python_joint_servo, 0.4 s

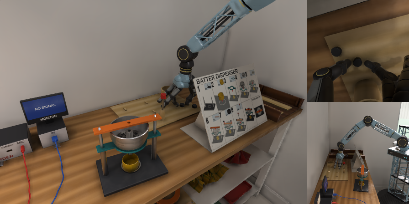R joints 58 61 27 83 -35 44 -57, 642 -502 31, 0 0 -100, 78 63 0, 37, tips 0 -31 176, 30 125 156, 0 29 178, -30 125 157. Torso joints 547. Camera 465 406 520, 32 -82 -47, -93 -37 2
arm.servo_j([1.007, 1.065, 0.469, 1.456, -0.607, 0.766, -0.986])
arm.gripper.move(0.037)
arm.move_thumb(0.000, -0.031, 0.176)
arm.move_index(0.030, 0.125, 0.156)
arm.move_middle(0.000, 0.029, 0.178)
arm.move_ring(-0.030, 0.125, 0.157)
torso.move(0.547)

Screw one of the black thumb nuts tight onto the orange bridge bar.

arm.servo_j([1.018, 1.065, 0.482, 1.464, -0.623, 0.758, -0.975])
arm.gripper.move(0.026)
arm.move_thumb(0.000, -0.025, 0.176)
arm.move_index(0.030, 0.124, 0.157)
arm.move_middle(0.000, 0.023, 0.178)
arm.move_ring(-0.030, 0.124, 0.156)
